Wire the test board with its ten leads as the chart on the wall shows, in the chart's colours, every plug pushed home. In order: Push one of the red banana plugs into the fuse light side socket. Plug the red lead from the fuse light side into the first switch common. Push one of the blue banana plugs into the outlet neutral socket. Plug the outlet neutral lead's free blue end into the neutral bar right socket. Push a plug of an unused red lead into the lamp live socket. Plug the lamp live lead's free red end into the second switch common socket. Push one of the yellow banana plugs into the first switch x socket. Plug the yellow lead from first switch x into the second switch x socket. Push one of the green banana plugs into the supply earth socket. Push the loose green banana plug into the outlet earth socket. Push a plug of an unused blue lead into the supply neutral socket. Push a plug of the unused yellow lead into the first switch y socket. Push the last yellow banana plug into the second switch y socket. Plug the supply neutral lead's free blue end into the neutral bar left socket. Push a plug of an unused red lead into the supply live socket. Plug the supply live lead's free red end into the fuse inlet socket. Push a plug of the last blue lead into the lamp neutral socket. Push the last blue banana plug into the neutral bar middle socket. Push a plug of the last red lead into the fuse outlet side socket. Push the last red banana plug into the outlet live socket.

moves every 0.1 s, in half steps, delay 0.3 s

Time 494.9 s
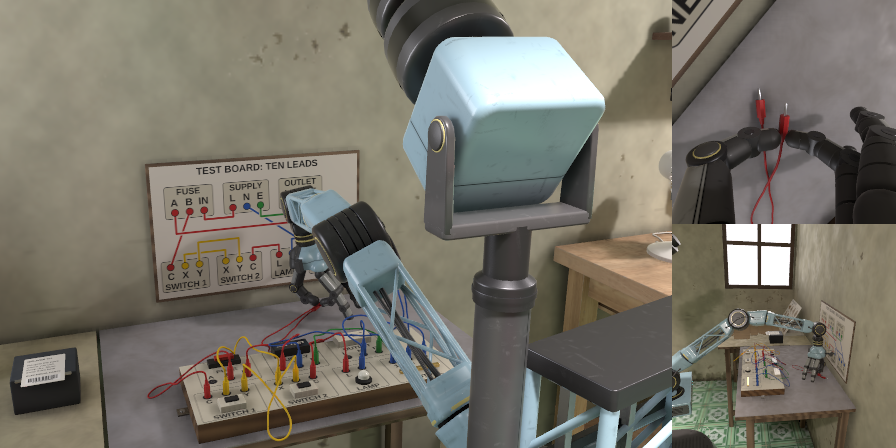C516 R493663642517598507587488452005t500484658i530595676m500512660r470597676e509586526

Re511494503
Re522490509
Re529488511
Re529490511
Re529490511
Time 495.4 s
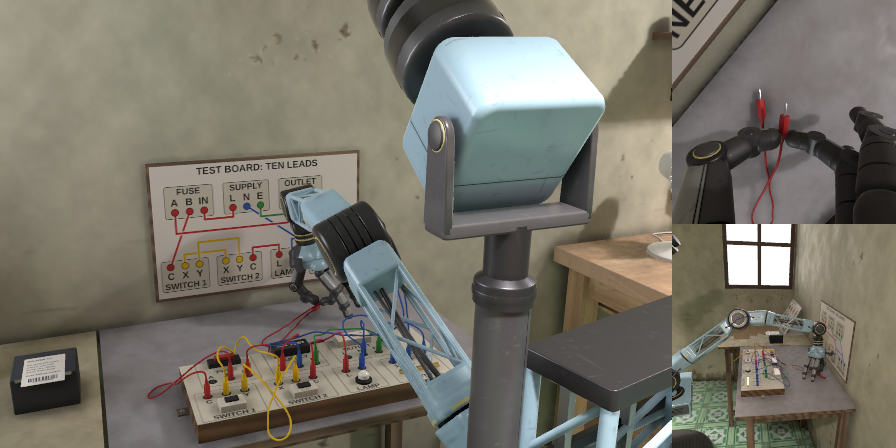C516 R493663642518598507587488452005t500484658i530594677m500512660r470595676e510585526

Re529492511
Re529492511
Re529494511
hold
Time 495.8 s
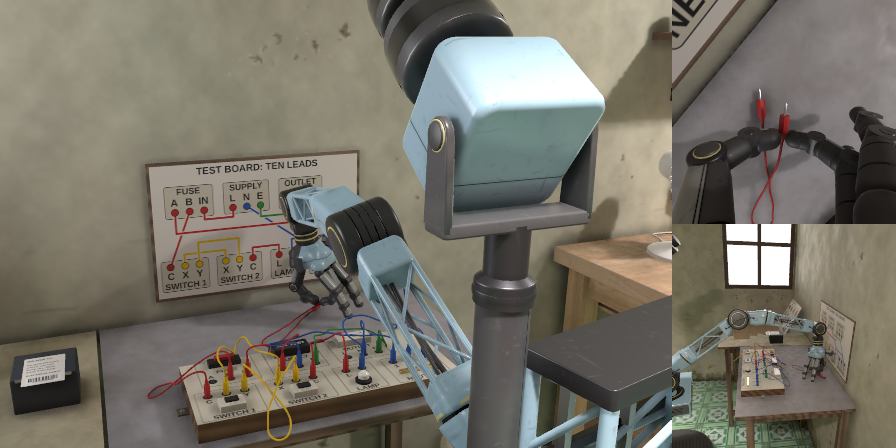C516 R493663642518598507587488452005t500484658i530594677m500512660r470595676e516583528

R500500500499500501500e517498506
hold
hold
hold
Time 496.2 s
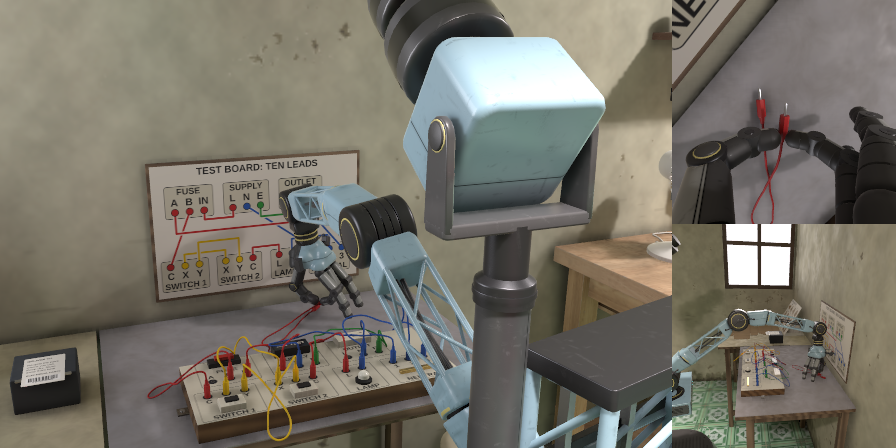C516 R493663642518598507587488451005t500484658i530594677m500512660r470595676e521582530

hold
hold
R497496491499486501500
R495490483496470504500
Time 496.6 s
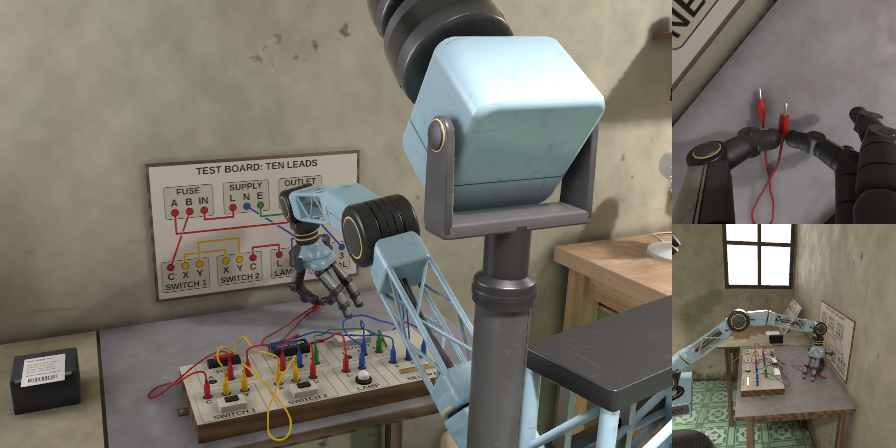C516 R493663642517598506587488452005t500484658i530594677m500512660r470595676e522582530

R491482476496452507500m500492496
R489480471493442507500t500506497m500491495
R485480467490438507500t500507496m500489494
R485480467490438507500t500508496m500488493
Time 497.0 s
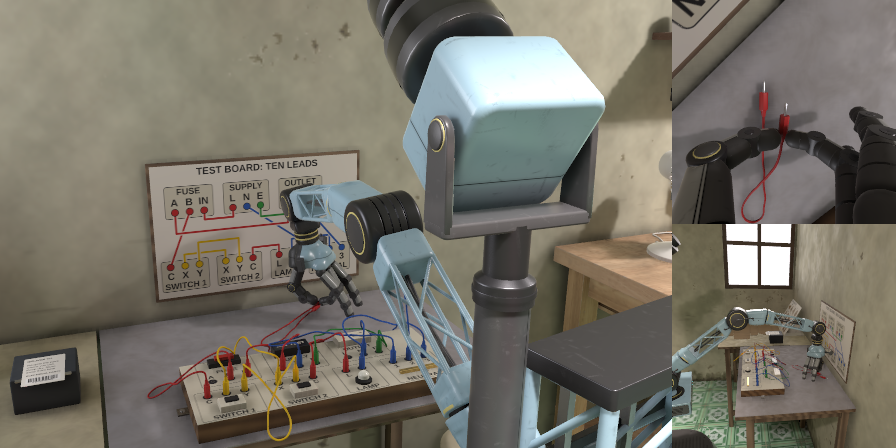C516 R492661639514599507594489468004t500484658i530594677m500512660r470595676e524578528

R487482469489436505500m500486492
R485482467490436504500t500509495m500485491
R480486470491436503500
R477486470494436503500
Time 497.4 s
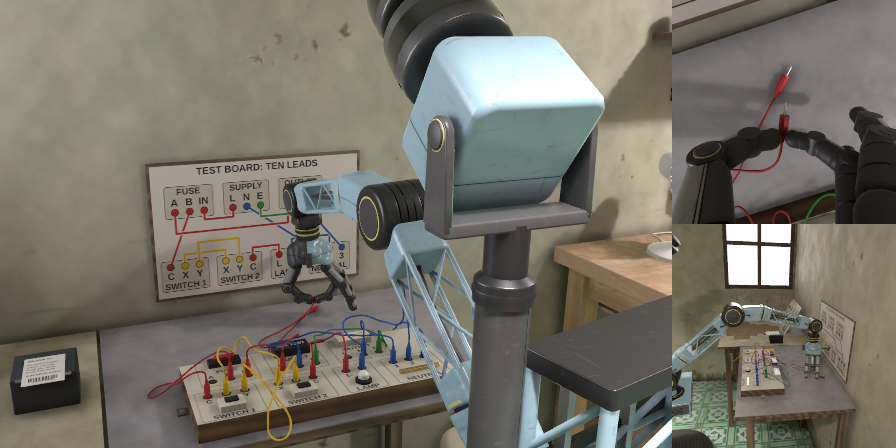C516 R489658633508600506599492506004t500484658i530594677m500512660r470595676e529573525

R470490468496436501500
R467492468496436501500e516488493
R467492468497436503500e517490495
R468492469497436503500e514490495
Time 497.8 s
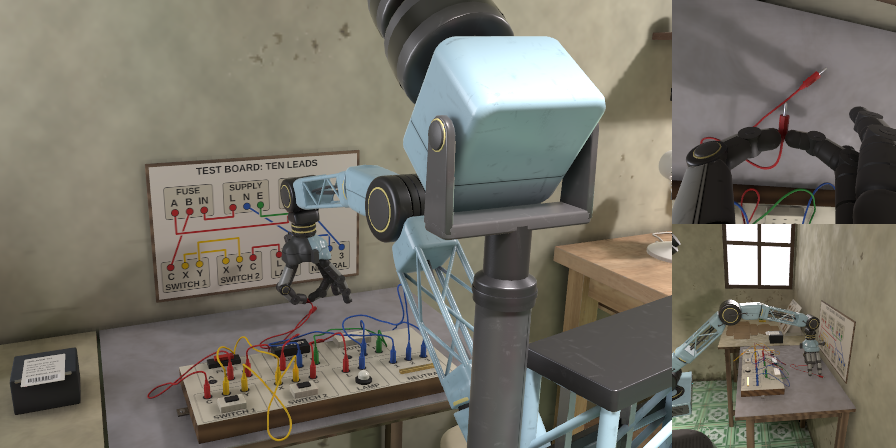C516 R484655627504600503586495550004t500484658i530594677m500512660r470595676e532569523

R464492468497436503500e509492495
R464492468497436500500e507492496
R467494468497436500500e506496497
R465494469497434500500
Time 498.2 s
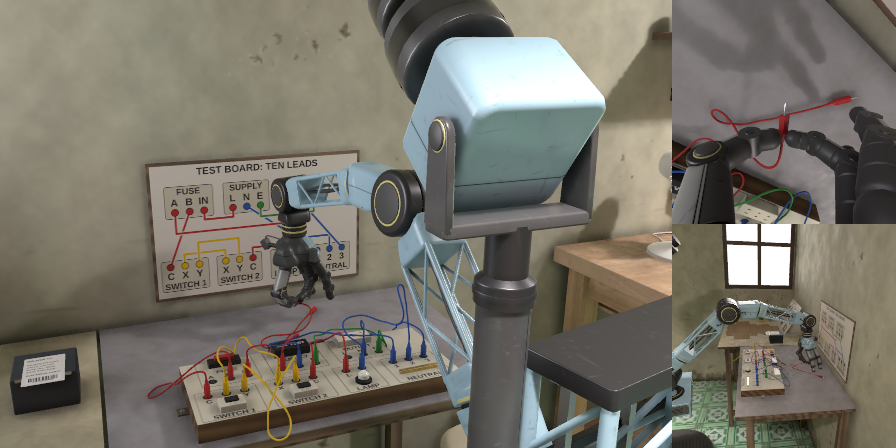C516 R477654621501600503556497583004t500484658i530594677m500512660r470595676e535567522

R465494469496434501500
R465494469497436500500
R463496469499436499500
R458496471502436496500
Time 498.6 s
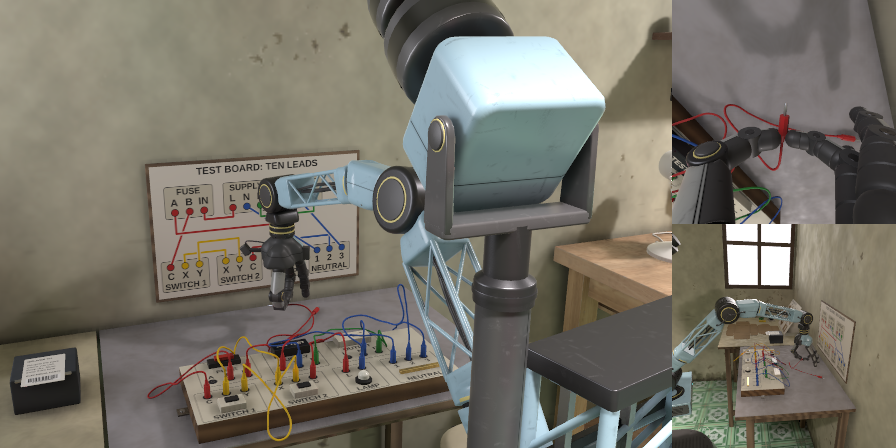C516 R471652615501600501513499599004t500484658i530594677m500512660r470595676e536566521

R455498473504436496500
R454500472504436496500
R454500472506436494500
R454502472507436496500
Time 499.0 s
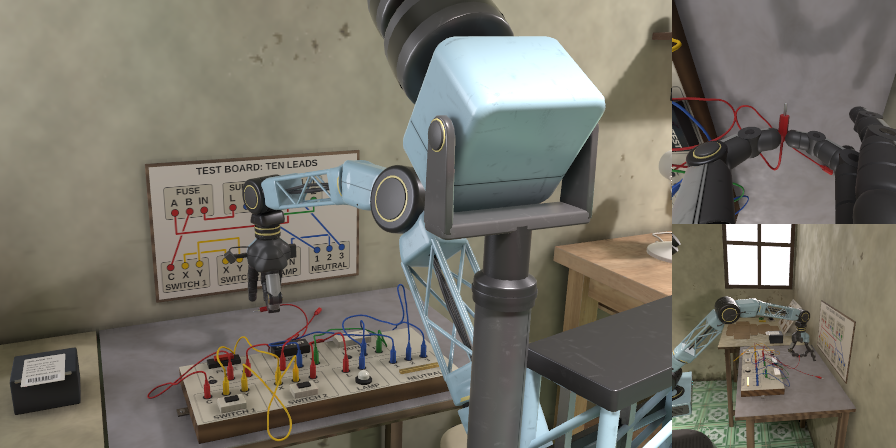C516 R463652609502600502469499595004t500484658i530594677m500512660r470595676e535566521

R454498472507436496500
R455498473507436499500e502496496
R454500475507436499500e504496499
R457500472508436500500e506494497
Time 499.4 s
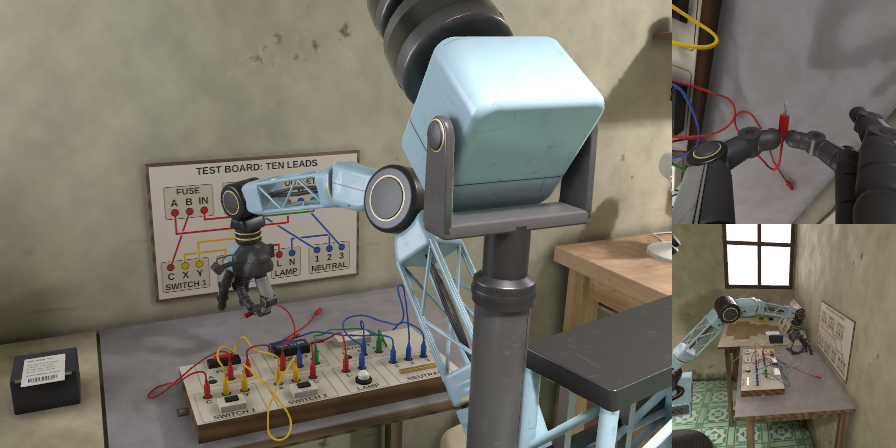C516 R452652603503600508426497568004t500484658i530594677m500512660r470595676e533565519

R455498471510436499500
R454500466511438500500
R453502462518440502500
R452502458524442505500
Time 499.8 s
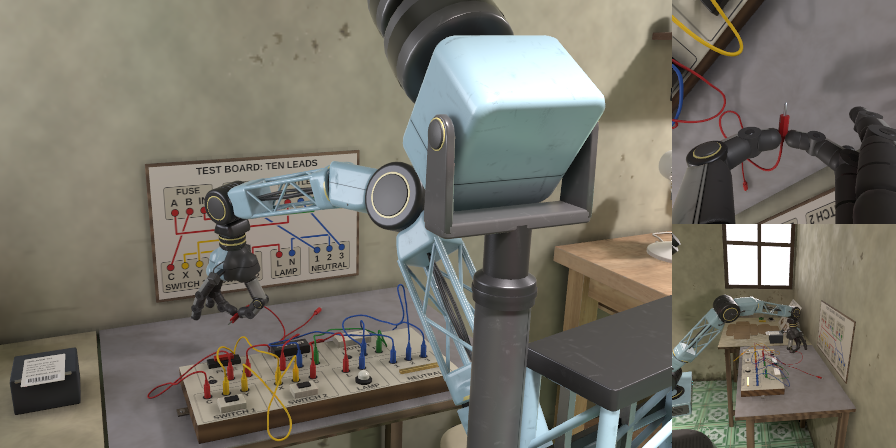C516 R443652598499599514404496528004t500484658i530594677m500512660r470595676e533564518

R450502451527444508500
R455504449529450511500
R466504444534462512500
R478502436536476515500
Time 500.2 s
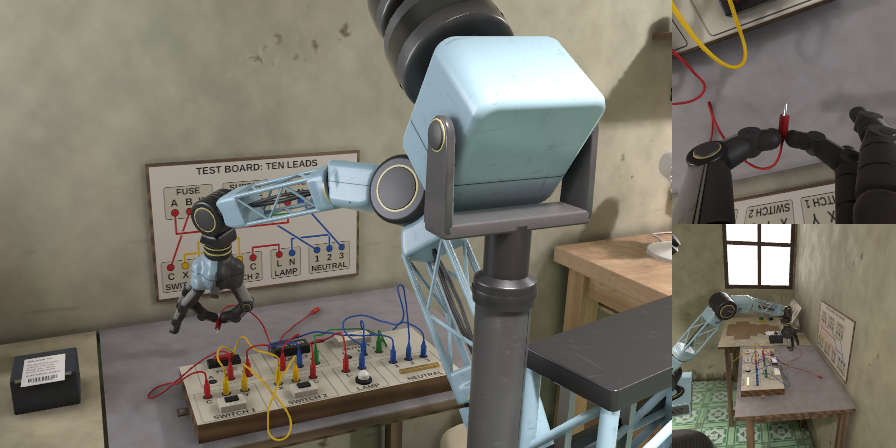C516 R433652590490596526401493487004t500484658i530594677m500512660r470595676e535559512

R489502430536490515500
R497504433535500516500
R500506445528502515500
R501510460521502510500
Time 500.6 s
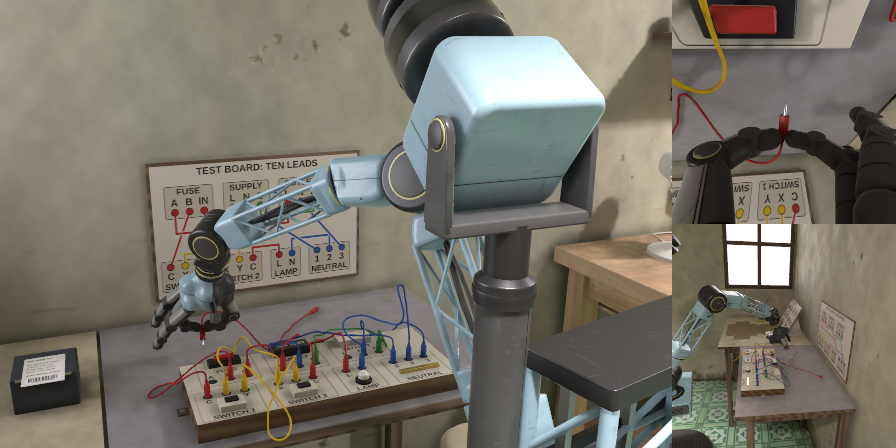C516 R427653580477588542406491466004t500484658i530594677m500512660r470595676e538552502

R503510480
hold
Rm500486492r500499501
Rt500506497i500499500m500490495
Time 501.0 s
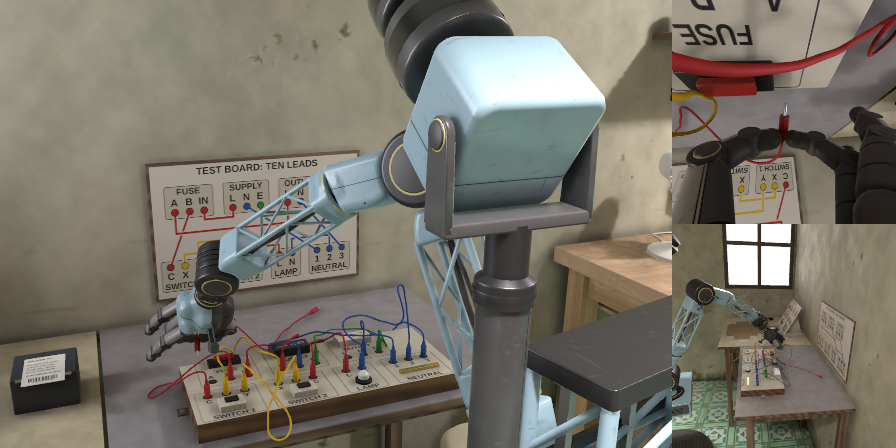C516 R427654571470576557407490465004t500484658i530594677m500512660r470595676e536545485

Rt500504497m500493496
R501500499497500500500t500504498m500494497
R503506497493498498500t500503498i500503499m500495497r500502499
R504510493487498495500i500506497r500506497
